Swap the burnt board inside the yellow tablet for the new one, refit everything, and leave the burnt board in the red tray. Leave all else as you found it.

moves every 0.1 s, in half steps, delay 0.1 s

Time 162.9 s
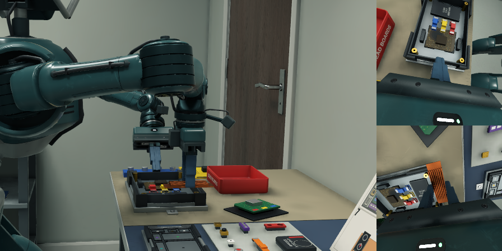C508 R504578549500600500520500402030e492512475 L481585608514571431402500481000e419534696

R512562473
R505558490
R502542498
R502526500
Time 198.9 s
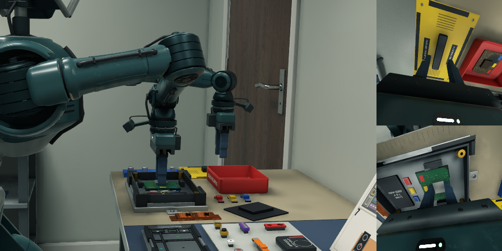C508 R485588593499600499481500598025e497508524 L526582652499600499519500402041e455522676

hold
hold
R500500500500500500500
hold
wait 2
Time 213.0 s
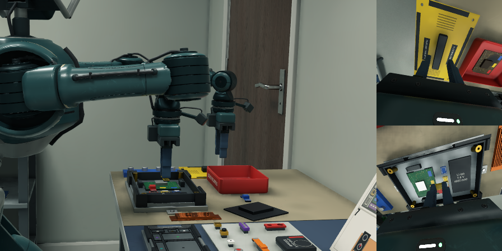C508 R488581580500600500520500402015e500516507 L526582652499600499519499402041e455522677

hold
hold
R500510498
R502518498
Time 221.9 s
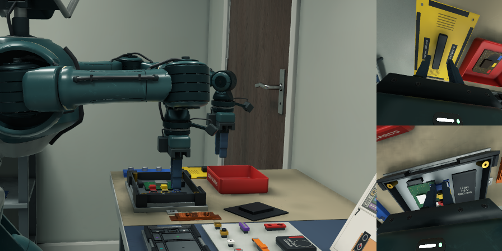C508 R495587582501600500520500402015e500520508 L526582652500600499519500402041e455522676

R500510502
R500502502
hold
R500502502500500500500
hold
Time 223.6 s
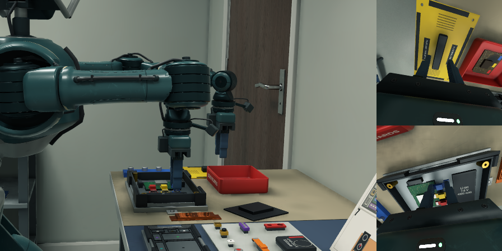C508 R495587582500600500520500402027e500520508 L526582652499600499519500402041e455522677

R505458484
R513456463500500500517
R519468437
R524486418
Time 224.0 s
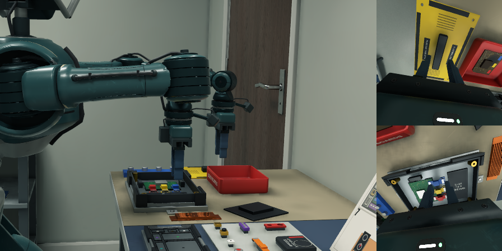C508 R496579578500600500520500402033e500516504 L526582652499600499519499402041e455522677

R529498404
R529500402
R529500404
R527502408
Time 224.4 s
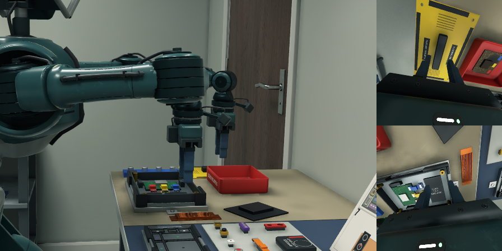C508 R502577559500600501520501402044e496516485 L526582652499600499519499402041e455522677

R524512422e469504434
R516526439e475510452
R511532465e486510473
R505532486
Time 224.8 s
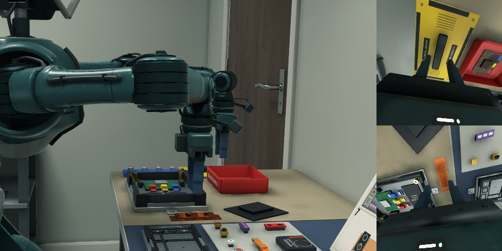C508 R507580543500600501520500402044e490517470 L526582652499600499519499402041e455522677

R502520498
R500508500
hold
hold
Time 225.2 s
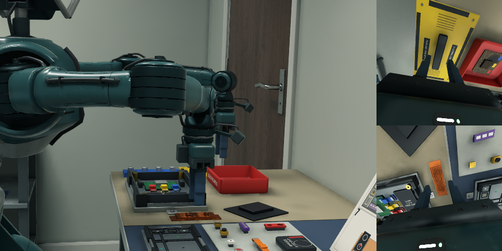C508 R507584541500600500520500402044e489519469 L526582652499600499520500402041e455522677

R500516500
R500532502
R500538502
R498534500
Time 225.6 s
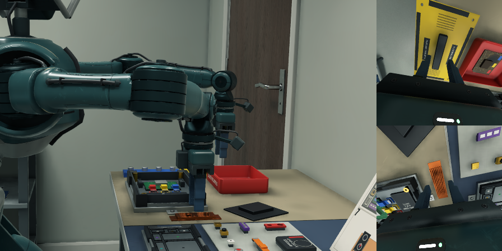C508 R507588541500600500520500402044e490520469 L526582652499600499519500402041e455522677

R498524500500498500500
R500514500
R502504500500500500500
hold
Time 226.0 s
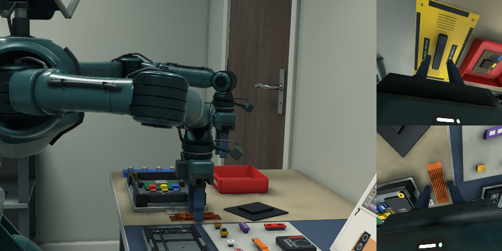C508 R507593541500600500520500402044e490523470 L526582652499600499519500402041e455522677

R500500500500500500476
hold
hold
hold
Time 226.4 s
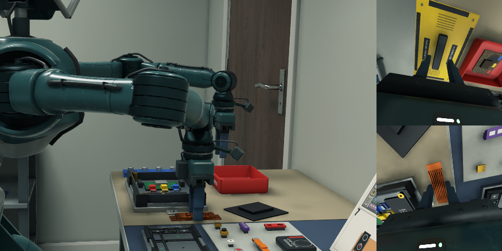C508 R507593541500600500520500402030e490523470 L526582652499600499519500402041e455522677

R498496500
R500480500
R500460502
R497440510
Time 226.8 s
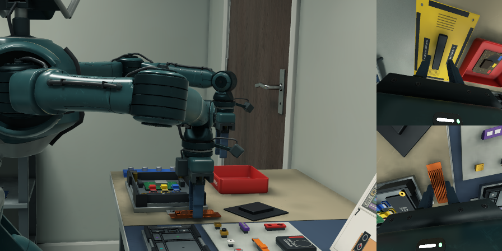C508 R507590541500600500520500402030e490522470 L526582652499600499519500402041e455522677

R490432523
R478444553
R466466580
R461486597e536484587
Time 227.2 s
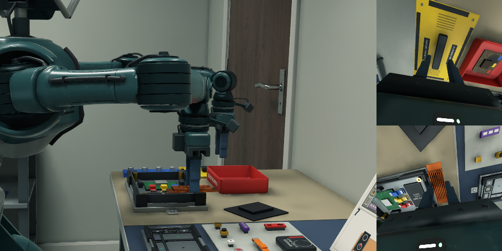C508 R504578549500600500520500402030e491517473 L526582652499600499519500402041e455522676

R461494601e531484595
R459500599
R459500599
R459500599502502500500
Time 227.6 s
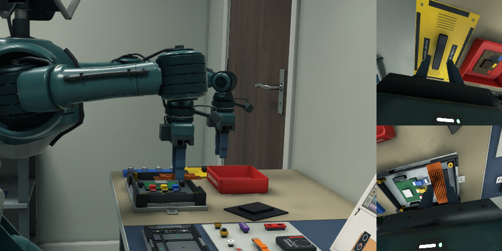C508 R495577570500600500520500402030e498515493 L526582652499600499520500402041e455522677

R459500595
R464502584
R471506570
R481514547
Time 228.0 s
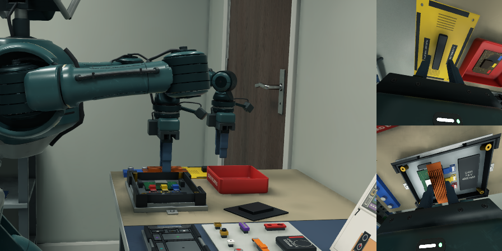C508 R487578588500600500519500402030e500515513 L526582652499600499519500402041e455522676

R490520525
R497514510
R500504502
hold
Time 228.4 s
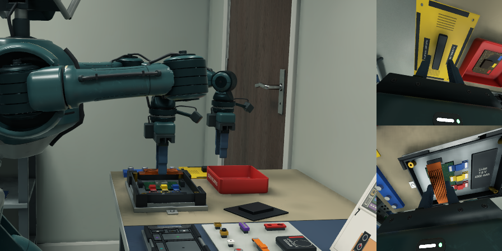C508 R485581593500600500519500402030e499517520 L526582652499600499519500402041e455522676

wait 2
R500508498
R500518498498500500500
R500520498
R502514500
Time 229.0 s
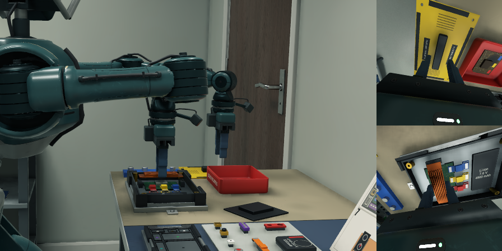C508 R485583593500600499519500402030e499518520 L526582652499600499519500402041e455522677

R500508500
R500508500
R500508500
R500510500
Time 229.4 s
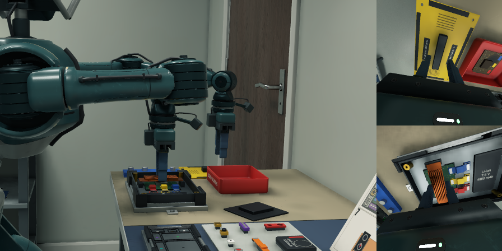C508 R486585593500600499519499402030e499519521 L526582652499600499520500402041e455522677

R500512500
R500520500
R500526500
R500532500
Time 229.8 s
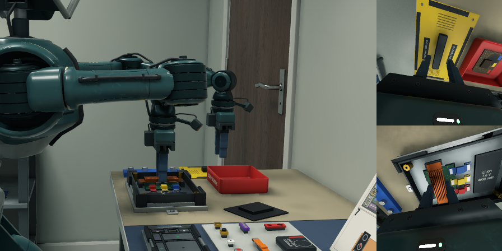C508 R486586593500600500519500402030e499520521 L526582652500600499519500402041e455522676

hold
R498528500
R500516500
R500504500
R500502500
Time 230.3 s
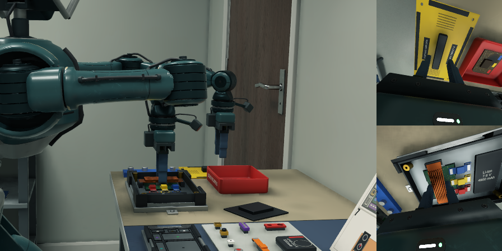C508 R486586593500600500519500402030e499520521 L526582652499600499519500402041e455522677

hold
hold
hold
R500502500500500500515 L500514500
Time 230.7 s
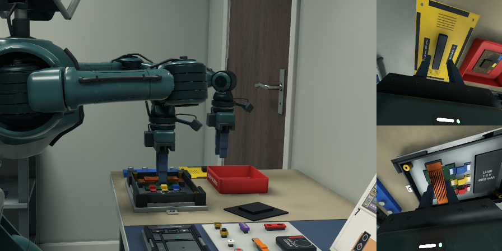C508 R486586593500600500519500402030e499520521 L526582652499600499520500402041e455522677

L500526502
L500536502
R500498500 L500538502502500498500
R500482500 L500536500
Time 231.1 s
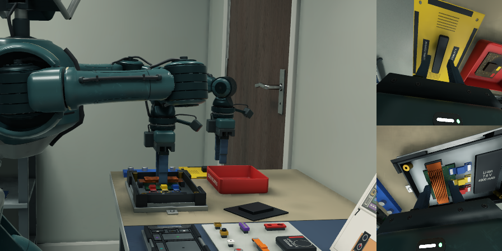C508 R486586593500600500519500402045e499520521 L526588652499600499520500402041e455524677

R500462496500502500500 L500528500
R503444484500508500500 L500518500
R508440469500514500479 L500512500500500500468
R518454441500520500500e500466440
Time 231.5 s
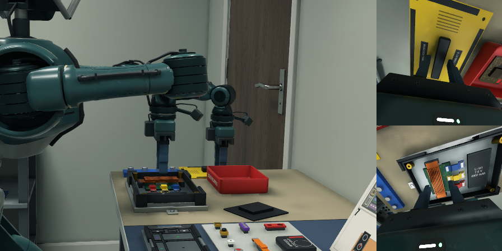C508 R486577591500600500516500401044e499516519 L526593652500600500520500402040e455527676

R524474416500522502500
R527490402500524502500
R527498400498524500500
R529500400498524500500
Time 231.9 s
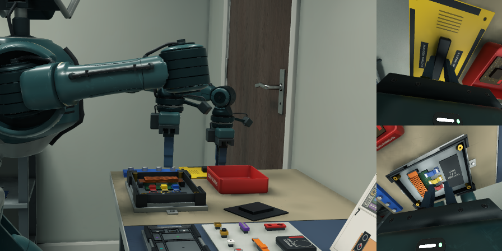C508 R491572574500600500499500400024e499512502 L526593652500600500520500402023e455527676

R529500400500524500500 L500496500
R527500400500522500500 L500480500
R527500402498522500500 L500456500
R527500400498524500500e456502413 L496434494
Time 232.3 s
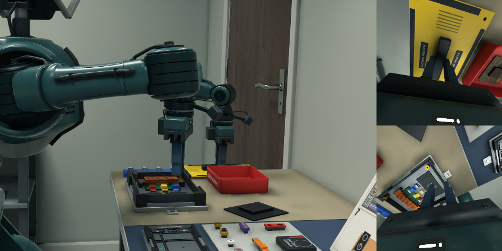C508 R497572553500600500483500401024e494513480 L526591652500600500519500402023e455527676

R527500400498524500500e450500414 L491424483500504500500
R527500402500522500500 L477440458500522500500
R527498406500522500500 L465466433500542500500e498478502
R522500417498520500500 L458488421500552502500e496486502
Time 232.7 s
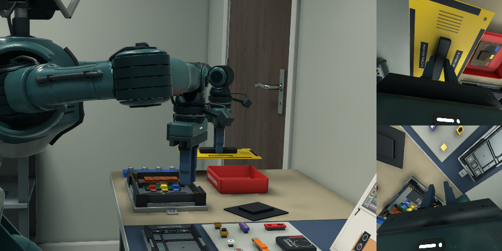C508 R503572532500600500466500406024e484514462 L523578646500600500509500400023e454521677

R519500431498516500500 L456496417500552502500e500492498
R516500449498512500500 L456500417500552502500
R511500465500508500500 L456500417500552500500
R505500482 L456500417498552500500
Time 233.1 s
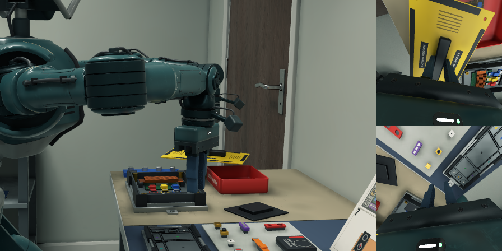C508 R507572519500600500456500410024e475516452 L514577629500600501471501404023e454519677

L456500417498552502500
L456500417500552502500
R500500500 L456500417500552500500e526494470
L456500419500552500500e526492468
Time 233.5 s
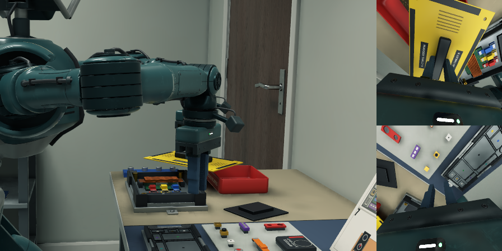C508 R507572517500600500455500410024e474517450 L504577611500600500438500422023e458519673

L456498419500552500500
L456500417500552500500
L458500417500552502500
L459500423500548502500
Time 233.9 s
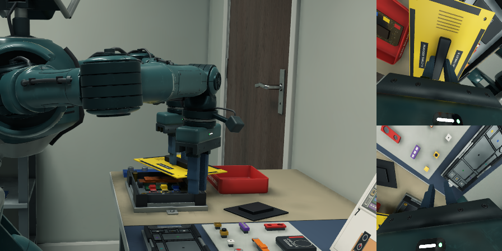C508 R507572517500600500456500410024e474517450 L494577594500600500413500451023e464518665

L463500431500544500500
L472504448500534500500
L482508467500524500500
L493506485
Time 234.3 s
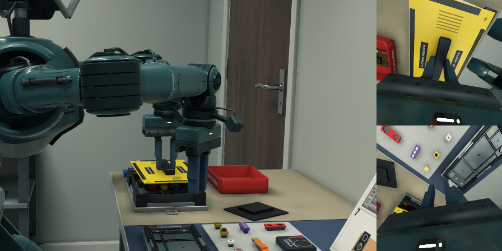C508 R507572517500600500456500410024e474517450 L487577581500600501402500478023e470519655

L496502496498504500500
L500500500
hold
hold
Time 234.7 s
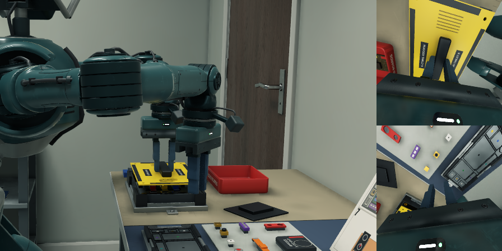C508 R507572517500600500456500410024e474517450 L487578580500600500402500481023e471520654

hold
L500506500502498500500
L500514498
L500518498
L500514500e500498500
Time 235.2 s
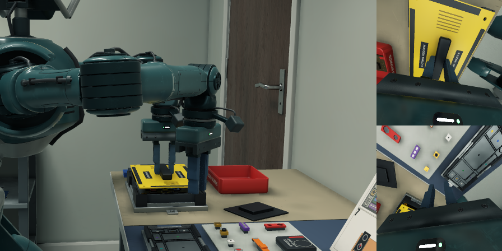C508 R507572517500600500456500410024e474517450 L487580580500600501402500481023e471520653

L502512502e500500500
L502508500e500504502
L500508500e500504500
L500506500
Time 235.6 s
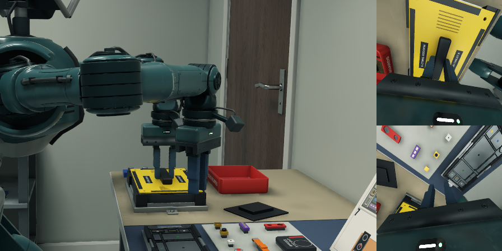C508 R507572517500600500456500410024e474516450 L487583580500600501402500480023e471521653

L500506500
L500508500502500498500
hold
hold
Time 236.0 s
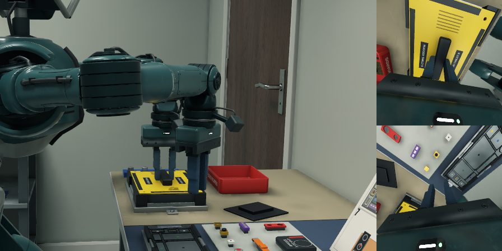C508 R507572517500600500456500410024e474516450 L487583580500600499402500481023e471521654

L500500500500500500500
hold
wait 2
L500500498500500500517
hold
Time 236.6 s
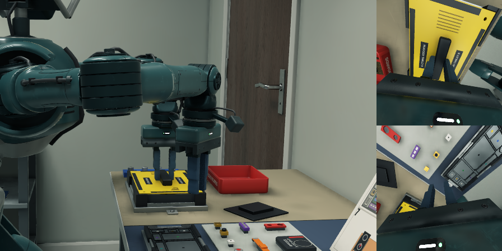C508 R507572517500600500456500410024e474517450 L487583580500600499402500481023e471521654

L500500500
hold
hold
L500486502502498500500
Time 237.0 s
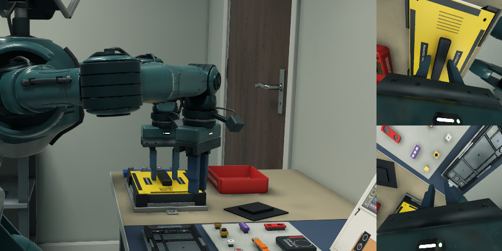C508 R507572517500600500456500410024e474516450 L487583580500600499402500481040e471521654

L498468504504492500500
L493452520502474498500
L487446543500452498483
L479460575498436500500
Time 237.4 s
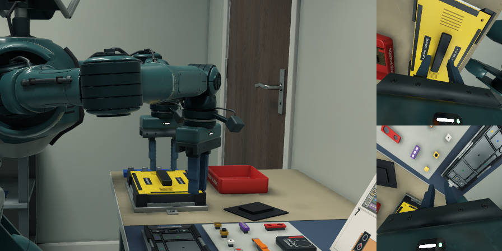C508 R507572517500600500456500410024e474516450 L486576582501600501405501468040e470518655

L473482596498428500500
L470498608500424500500e427492595
L468500608500422500500
L468500606500424500500
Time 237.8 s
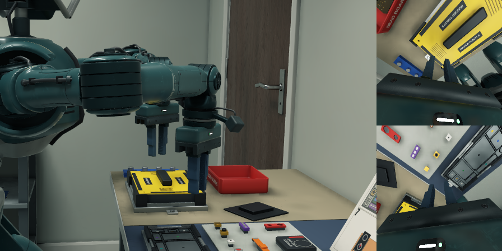C508 R507572517500600500456500410024e474516450 L481572603501600500434501425023e459516672

L468500608500424500500
L468504608500424500500
L470510604500426500500
L476530582500432500500
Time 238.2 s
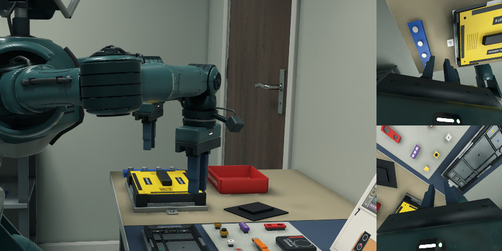C508 R507572517500600500456500410024e474516450 L474573625501600500483500401023e438517689

L484550555500442500500
L492554527500462502500
L497542510500482502500e496508500
L500524502500494500500
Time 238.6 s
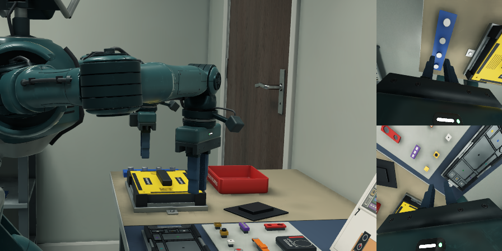C508 R507572517500600500456500410024e474516450 L471582635500600500519500402023e425522695

hold
L500502500
hold
hold
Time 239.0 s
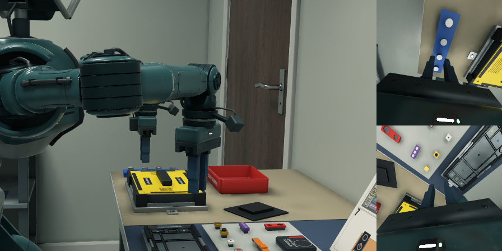C508 R507572517500600500456500410024e474517450 L471584635500600500521500402023e424522695

L500508500
L500520498
L500526498
L502522500
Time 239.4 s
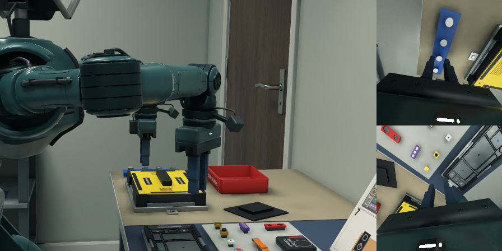C508 R507572517500600500456500410024e474517450 L471587635500600500520500402023e425523695

L502518500502500500500
L502512500
L500506500
hold
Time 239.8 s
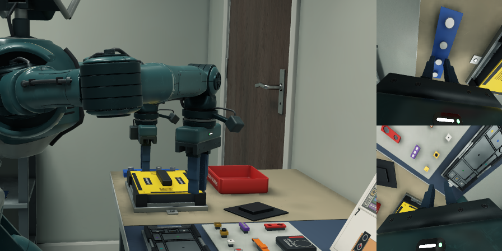C508 R507572517500600500456500410024e474517450 L472590635500600501520501402023e426524694

L498502500500500500485
hold
L500500500
hold
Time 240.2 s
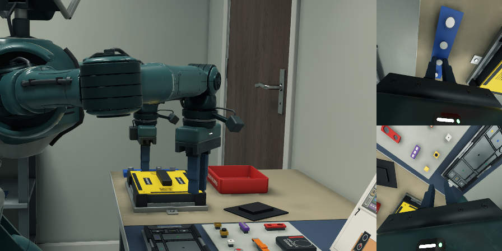C508 R507572517500600500456500410024e474517450 L471590635500600501520501402015e426524694

L500498500
L500482500
L500460498500502500500
L501438490500510500500
L502422476498516500500
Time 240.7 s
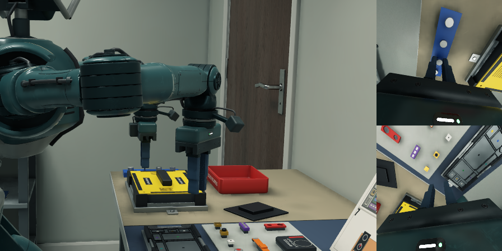C508 R507572517500600500456500410024e474517450 L471587635500600501520501402014e426523694

L504432446500522500500
L506456414500524500500e581470462
L508480392500526500500e602474443
L508494386500526500500e605480431
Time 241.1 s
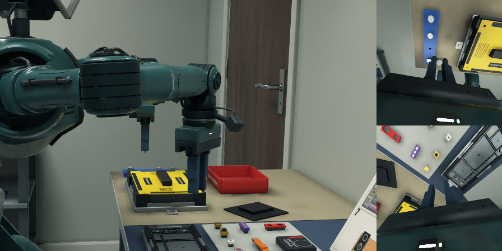C508 R507572517500600500456500410024e474517450 L472573625500600501506501400014e435518690

L508502386500526500500e602488421
L510502386498524500500e592490414
L508500384498524500500
L508500384500524500500
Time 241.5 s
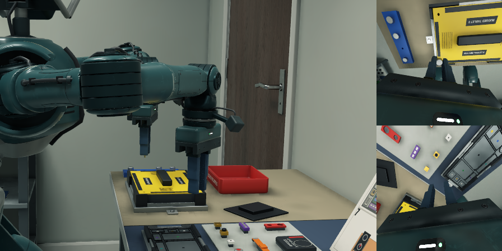C508 R507572517500600500456500410024e474517450 L474573601500600501487501401014e456514674

L508500386500526500500
L508500386498526500500
L508500386498526500500
L508500388500524500500
